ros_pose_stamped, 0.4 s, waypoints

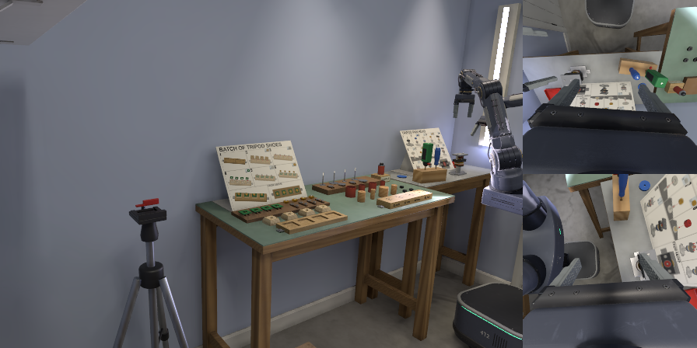R 430 -142 265, 0 57 -82, 100 0 0, 110. L 445 35 382, 0 0 -100, 0 100 0, 110. Base. Camera -1060 2067 548, 87 -44 -23, -44 -90 2
right_pose: {position: {x: 0.4302, y: -0.1417, z: 0.2648}, orientation: {x: -0.674, y: -0.675, z: -0.211, w: 0.213}}
right_gripper: {position: 0.1100}
left_pose: {position: {x: 0.4446, y: 0.0346, z: 0.3818}, orientation: {x: 0.000, y: -1.000, z: -0.001, w: 0.001}}
left_gripper: {position: 0.1100}
base: {forward: 0.0000, left: 0.0000, turn_left: 0.000}

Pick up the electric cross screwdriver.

right_pose: {position: {x: 0.4302, y: -0.1423, z: 0.2647}, orientation: {x: -0.674, y: -0.675, z: -0.211, w: 0.212}}
left_pose: {position: {x: 0.4446, y: 0.0339, z: 0.3819}, orientation: {x: 0.000, y: -1.000, z: 0.000, w: 0.000}}
base: {forward: 0.0711, left: -0.0715, turn_left: 0.080}
